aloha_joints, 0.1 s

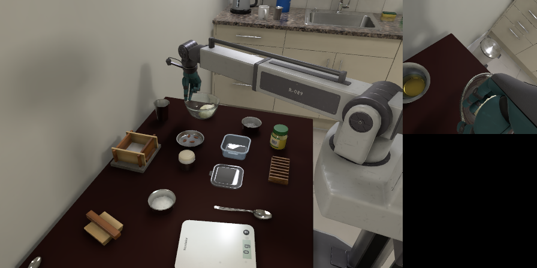R joints 22 88 240 -9 -82 57, 736 -274 122, -9 43 -90, 19 -88 -44, 24, tips 15 28 122, 24 67 123, 6 67 123, -9 31 78, -18 33 70. Torso joints 625. Base. Camera 203 786 768, 32 -74 -58, -92 -40 0
[0.380, 1.536, 0.240, -0.153, -1.427, 0.996, 0.26, 0.015, 0.028, 0.122, 0.024, 0.067, 0.123, 0.006, 0.067, 0.123, -0.009, 0.031, 0.078, -0.018, 0.033, 0.070, 0.625, 0.000, 0.000, 0.000]

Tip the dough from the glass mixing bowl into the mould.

[0.468, 1.535, 0.262, -0.094, -1.447, 0.884, 0.26, 0.015, 0.028, 0.122, 0.024, 0.067, 0.123, 0.006, 0.067, 0.123, -0.009, 0.031, 0.078, -0.018, 0.033, 0.070, 0.625, 0.000, 0.000, 0.000]
